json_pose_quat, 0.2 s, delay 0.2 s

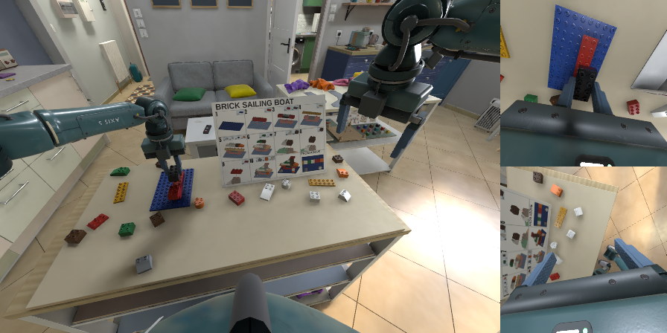R 452 -252 300, 13 -17 -98, -80 -60 0, 110. L 565 255 106, -1 -1 -100, 22 -98 0, 30. Base. Head 0 40. Camera 114 0 504, 76 0 -64, 0 -100 0
{"right": {"position": [0.452, -0.252, 0.300], "rotation": [0.046, 0.890, -0.443, 0.097], "gripper": 0.110}, "left": {"position": [0.565, 0.255, 0.106], "rotation": [0.002, 0.994, 0.112, -0.007], "gripper": 0.030}, "base": [0.000, 0.000, 0.000], "head": [0.000, 0.700]}

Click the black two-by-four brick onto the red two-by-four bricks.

{"right": {"rotation": [0.046, 0.890, -0.443, 0.096]}, "left": {"position": [0.585, 0.266, 0.072], "rotation": [0.000, 0.997, 0.081, -0.002], "gripper": 0.000}, "head": [-0.001, 0.702]}
